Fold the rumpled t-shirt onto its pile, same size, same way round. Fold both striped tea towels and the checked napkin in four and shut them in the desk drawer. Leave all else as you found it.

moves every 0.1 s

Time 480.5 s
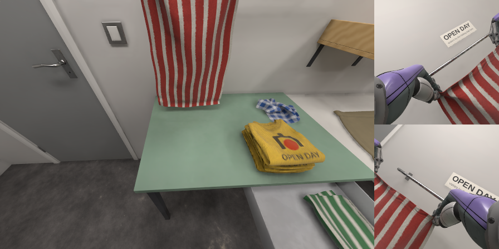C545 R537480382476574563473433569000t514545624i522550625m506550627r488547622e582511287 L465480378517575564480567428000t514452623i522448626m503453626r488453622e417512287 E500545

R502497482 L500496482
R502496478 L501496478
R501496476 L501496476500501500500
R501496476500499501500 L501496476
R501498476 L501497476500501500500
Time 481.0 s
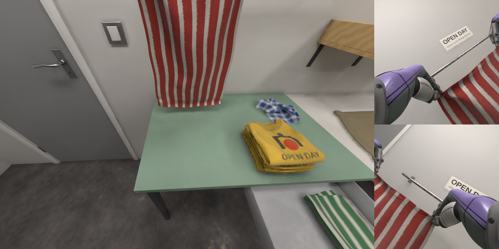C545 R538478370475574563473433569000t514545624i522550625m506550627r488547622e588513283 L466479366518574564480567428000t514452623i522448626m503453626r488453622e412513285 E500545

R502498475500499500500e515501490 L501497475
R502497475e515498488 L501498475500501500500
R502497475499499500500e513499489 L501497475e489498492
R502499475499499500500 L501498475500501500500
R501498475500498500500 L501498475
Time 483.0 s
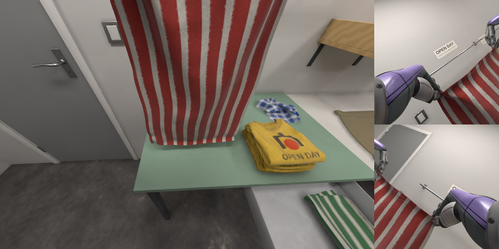C545 R541480318473576559468435569000t514545624i522550625m506550627r488547622e611515261 L469479314521576561476565428000t514452623i522448626m503453626r488453622e397509272 E500545

R501502487 L500503487
R501501493 L501502493
hold
hold
hold
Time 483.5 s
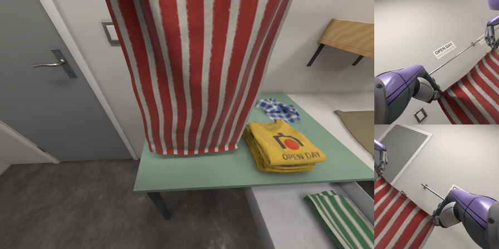C545 R541480314473576559468435569000t514545624i522550625m506550627r488547622e612515260 L469480310521576561475565428000t514452623i522448626m503453626r488453622e396509271 E500545

hold
hold
hold
hold
R500500500
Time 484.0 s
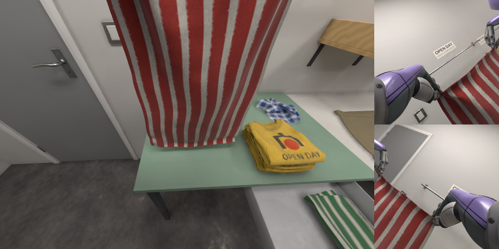C545 R541480314473576558468435569000t514545624i522550625m506550627r488547622e612515260 L469480311521576561475564428000t514452623i522448626m503453626r488453622e396509271 E500545

R500501500 L499501500
R500505501499500499500 L499505501499500501500
R500511503498500499500 L500511503498500501500
R500517507497500499500 L500517507497500501500
R500520512496500498500 L499519512496500501500
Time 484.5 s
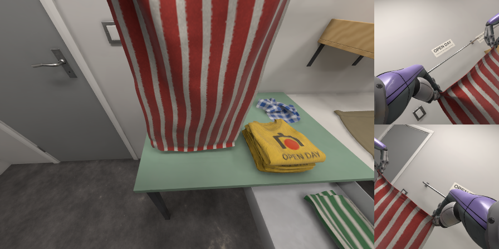C545 R541485316474578556467438571000t514545624i522550625m506550627r488547622e613517259 L469485312520578559475562426000t514452623i522448626m503453626r488453622e395511271 E500545

R499518517496499498500 L499518517496500501500
R498516520496499498500 L499516520496500502500
R499515521496500498500 L499515521496501502500
R499515521495500498500 L499515521495500502500e500506502
R499514521495500498500 L499515520495500502500
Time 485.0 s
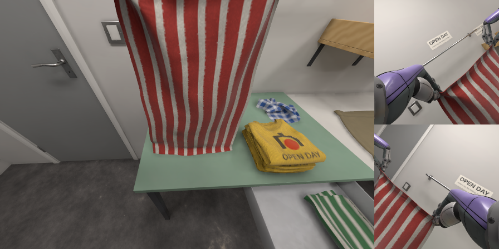C545 R540493325476583551465444575000t514545624i522550625m506551627r488547622e611519263 L468493321518583553473556422000t514452623i522448626m503453626r488453622e396516273 E500545

R499515520496500498500 L499515520495500501500
R499516520496500498500 L499516521495500501500
R499516520496501498500 L499516521496500501500
R499517520496501498500 L499517519497500502500
R498517519497500498500e496503507 L499517519497500502500
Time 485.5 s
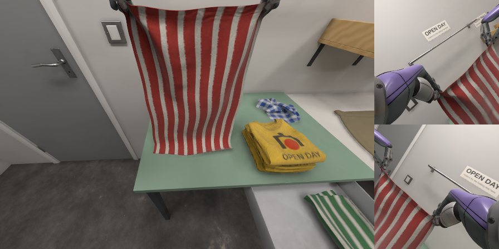C545 R540502336480588543463453580000t514545624i522550626m506551627r488547622e607522268 L468502332515588545471548417000t514452623i522448626m503452626r488453622e397520275 E500545

R499517519497500498500e497502505 L499518519496499501500
R499517519497500499500 L499517519496499501500
R499518519497500499500 L499518518497500501500
R499518519497501498500 L498518518497500501500
R499518518496501498500 L499518519497500501500
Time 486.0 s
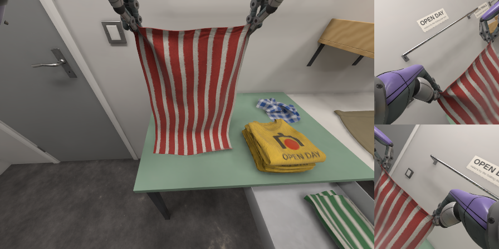C545 R539512346483591538462459583000t514545624i522550626m506551627r488547622e604524272 L467512342513591539471541414000t514452623i522448626m503452626r488453622e399524277 E500545

R499518518496500498500 L499517519497500502500
R500518518497500498500 L499518518496499502500
R499518518497501498500 L499519518496499501500
R499518518497501499500 L499518518497500501500
R499518519497500499500 L499518518497500501500
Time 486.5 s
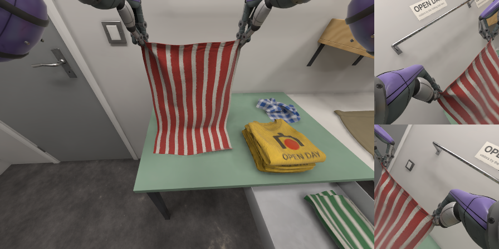C545 R539522355486594532461465585000t514546624i522550626m506551627r488547622e600526276 L467521352511594533471535411000t514452623i522448626m503452626r488453622e402528280 E500545

R499518519497500498500 L499518519496499501500
R499517519496500498500 L499517519496499501500
R499517519496501498500 L499517519496500502500
R499518519496501498500 L499518519496500502500e507500505
R499518519496500498500 L499518519496500502500e508501505
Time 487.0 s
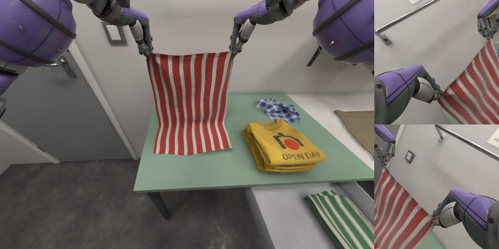C545 R538531365489596525461473588000t514546624i522550626m506551627r488547622e594528282 L466531362508596526470527408000t513452623i522448626m503452626r488453622e407529284 E500545

R499517519496500498500 L498517519496499501500
R499517519497501498500 L499517519496499501500
R499519519496501498500 L499519519496500502500
R499517519496500498500 L499517519496500502500
R499516519496500498500 L499517519496499501500
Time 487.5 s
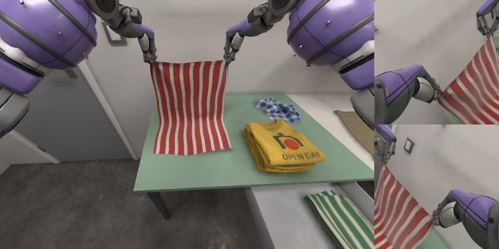C545 R537541375492598517460481590000t514546624i522550626m506551627r488547622e585529287 L466541371506598518470519406000t513452623i522448626m503452626r488453622e413531288 E500545

R499517519496501498500 L499517519496499501500
R499517519496501498500 L499518519496500502500
R499517519497500498500 L499517519496500502500
R499516519497500498500 L499516518497499501500
R499513515497501498500 L499513515497499501500
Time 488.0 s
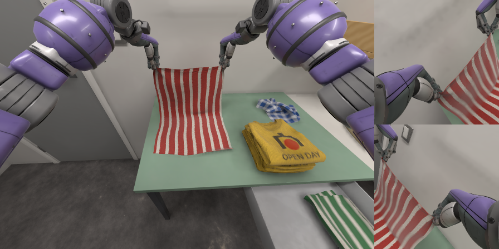C545 R537550385495599510460489591000t514546624i522550626m506551627r488547622e573528293 L465550381504599510471511405000t513451623i522448626m503452626r488453622e423531292 E500545

R499509510 L499510511
R500504505499500499500 L499504505499500501500
hold
hold
R501500500
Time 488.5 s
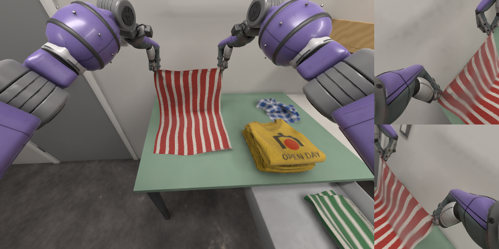C545 R537552388496600508460491591000t514546624i522550626m506551627r488547622e568527294 L465552384502600508471509405000t513451623i522448626m503452626r488453622e427531293 E500545

hold
hold
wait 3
R501501494 L500501494
R501502487 L501502487
R502503478e529508491 L501503479499500500500
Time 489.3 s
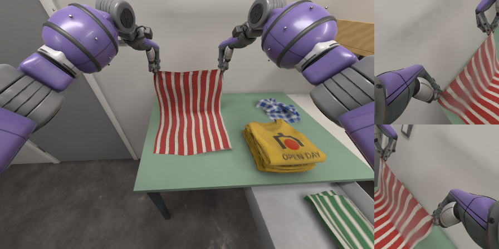C545 R537553385497600508461491591000t514546623i522550626m506551627r488547622e572529293 L465553381502600508471509405000t513451623i522448626m503452626r488453622e424532292 E500545

R503504473499500499500 L501504473e476507490
R503506470 L501506470
R502508470498500500500 L501508469498500501500
R502510471 L501509471
R503510471498500500500 L501510472498500500500
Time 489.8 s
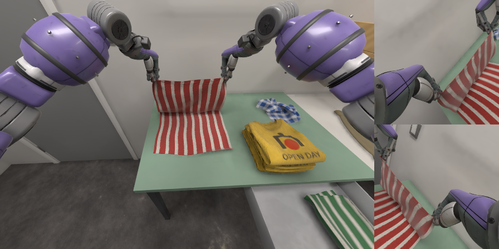C545 R538557369497600507461493592000t514546623i522550626m506551627r488547622e587534286 L466557365502600507471507405000t513451623i522448626m503452626r488453622e412536287 E500545

R503511471498500499500 L501510471498500500500
R503512472498500499500 L501512471
R503514472498499499500 L501513472498501501500
R502515474 L501515474e487505490
R502517475498499500500 L501517475497501500500
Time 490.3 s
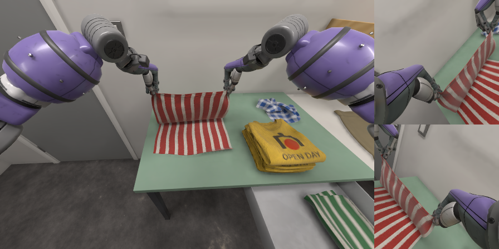C545 R539562356498600505460495592000t514546623i522550626m506551627r488547622e597539279 L467562352501600505471505405000t513451623i522448626m503452626r488453622e404541281 E500545

R502519476498499500500e515505486 L501519475
R502520477498499499500 L501521476498501501500
R502521477498499499500 L500522477498501501500
R502522478498499499500 L500522479498501501500
R502524479498499499500 L501522479
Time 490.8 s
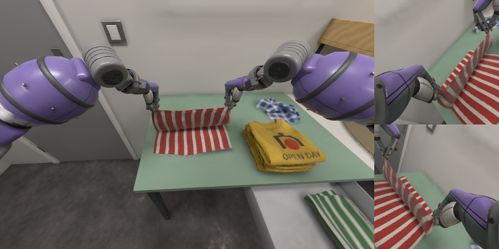C545 R539573344499600502459497591000t514546623i522550626m506551627r488547622e604542271 L468573340501600502469503405000t513451623i522447626m503452626r488453622e399546275 E500545

R502524480498499499500 L500523480498501500500
R502524481 L500525481498501500500
R502525481498499499500 L500526481498501501500
R502526482 L501526482498501501500e494507491
R502527483498500499500 L500526483498500501500
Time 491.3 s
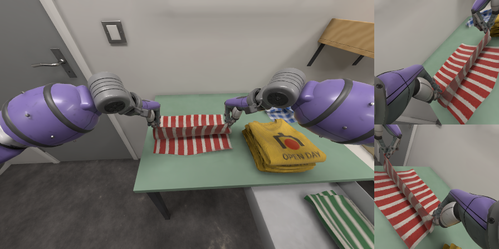C545 R540587333500600500458500591000t514546623i522550626m506551627r488547622e608547265 L468587329500600500468500405000t513451623i522447626m502452626r488453622e395551270 E500545

R502527484498500499500 L500526484498500501500
R501527485498500499500 L500527485498500501500
R501528486498500499500 L500528486498500501500
R502529487498500499500e503505493 L500529487498500501500
R502528488498500499500 L500528488498500501500
